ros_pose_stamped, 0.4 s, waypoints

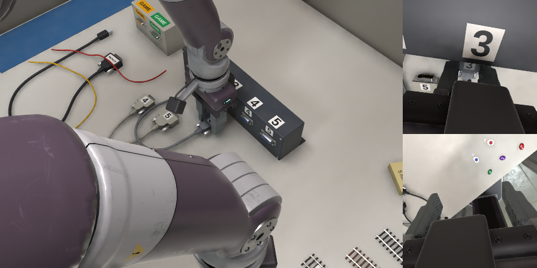R 410 55 980, 0 0 -100, 0 -100 0, 94. L 416 436 798, -1 -1 -100, 55 -84 0, 32. Camera 393 -97 1524, 0 57 -82, 100 -7 -5
right_pose: {position: {x: 0.4100, y: 0.0554, z: 0.9804}, orientation: {x: 1.000, y: 0.000, z: -0.001, w: 0.001}}
right_gripper: {position: 0.0940}
left_pose: {position: {x: 0.4165, y: 0.4361, z: 0.7976}, orientation: {x: 0.959, y: 0.285, z: -0.003, w: 0.002}}
left_gripper: {position: 0.0319}

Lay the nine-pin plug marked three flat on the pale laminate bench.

right_pose: {position: {x: 0.4101, y: 0.0554, z: 0.9804}, orientation: {x: 1.000, y: 0.000, z: -0.001, w: 0.001}}
left_pose: {position: {x: 0.4164, y: 0.4366, z: 0.8018}, orientation: {x: 0.959, y: 0.285, z: -0.004, w: 0.002}}
left_gripper: {position: 0.0219}
